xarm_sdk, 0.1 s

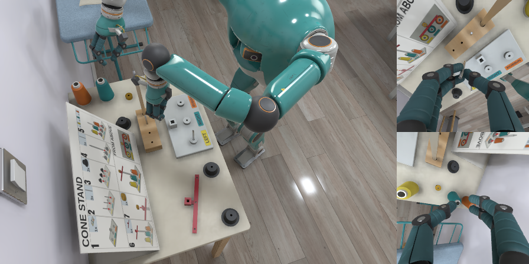R 593 -180 251, 37 5 -93, 93 5 37, 22, tips 0 -20 145, 12 19 146, -12 19 147. L 554 44 168, 8 2 -100, -89 -44 -8, 0, tips 0 8 145, 12 -7 147, -12 -3 145. Base. Camera 784 523 964, -31 -38 -87, -79 61 2
right.set_servo_cartesian([593.0, -180.2, 250.6, 158.2, -1.3, 93.8])
right.set_gripper_position(150)
right.move_thumb(0.0, -20.3, 145.3)
right.move_index(11.5, 18.8, 146.4)
right.move_middle(-11.5, 19.2, 147.0)
left.set_servo_cartesian([554.4, 44.0, 168.5, -175.2, -0.8, -63.9])
left.set_gripper_position(0)
left.move_thumb(0.0, 7.7, 144.8)
left.move_index(11.5, -7.1, 146.8)
left.move_middle(-11.5, -3.1, 145.0)
base.move(0.0, 0.0, 0.0)

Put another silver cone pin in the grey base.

right.set_servo_cartesian([592.9, -180.4, 250.7, 158.2, -1.2, 93.8])
right.set_gripper_position(153)
right.move_thumb(0.0, -20.4, 145.3)
right.move_index(11.5, 19.0, 146.9)
right.move_middle(-11.5, 19.3, 146.9)
left.set_servo_cartesian([511.6, 44.0, 187.5, -175.6, -0.3, -65.2])
left.move_thumb(0.0, 3.6, 142.9)
left.move_index(11.5, -0.7, 144.2)
left.move_middle(-11.5, -2.7, 144.6)
base.move(0.1, 0.0, 0.0)
